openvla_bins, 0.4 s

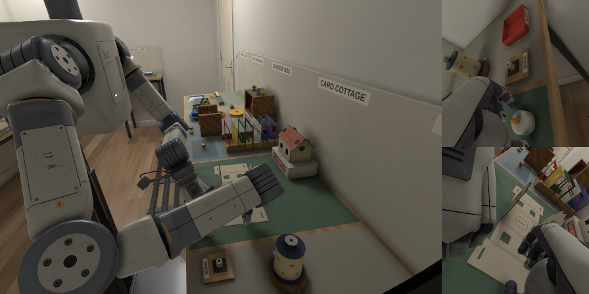R 64 187 635, 4 84 54, -11 -53 84, 27, tips 16 18 106, 16 76 108, 6 43 75, -10 40 66, -21 39 60. L -47 222 618, 20 82 54, -56 -36 75, 31, tips 15 -15 124, 15 -78 125, 6 -44 74, -10 -40 66, -22 -39 60. Base. Camera 504, -5 -88 -47

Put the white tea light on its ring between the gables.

128 128 128 128 128 128 70 128 128 128 128 128 128 128 128 128 128 128 128 128 128 128 128 129 128 128 128 128 78 128 128 128 128 126 128 128 128 128 128 128 128 128 128 128 128 128 128
